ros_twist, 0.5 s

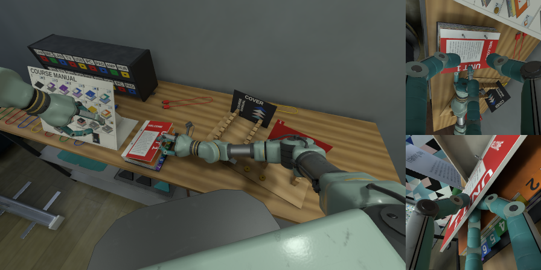R 545 66 69, 52 84 -17, -9 -14 -99, 6, tips 0 -14 146, 8 6 145, -7 6 146. L 546 255 234, 30 -34 -89, 94 25 23, 40, tips 0 28 147, 24 -14 146, -24 -14 146. Base. Head -13 52. Camera 99 -16 652, 60 -14 -79, -23 -97 0

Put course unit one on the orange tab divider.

right_twist: {linear: {x: -0.022, y: -0.039, z: 0.008}, angular: {x: 0.00, y: 0.00, z: 0.00}}
right_gripper: {position: 0.024}
right_thumb: {thumb_x: 0.000, thumb_y: -0.008, thumb_z: 0.002}
right_index: {index_x: 0.019, index_y: 0.009, index_z: 0.005}
right_middle: {middle_x: -0.019, middle_y: 0.009, middle_z: 0.001}
left_twist: {linear: {x: 0.000, y: 0.000, z: 0.000}, angular: {x: 0.00, y: 0.00, z: 0.00}}
left_gripper: {position: 0.040}
left_thumb: {thumb_x: 0.000, thumb_y: 0.000, thumb_z: 0.000}
left_index: {index_x: 0.000, index_y: 0.000, index_z: 0.000}
left_middle: {middle_x: 0.000, middle_y: 0.000, middle_z: 0.000}
cmd_vel: {linear: {x: 0.000, y: 0.000}, angular: {z: 0.000}}
head: {pan: 0.00, tilt: 0.00}
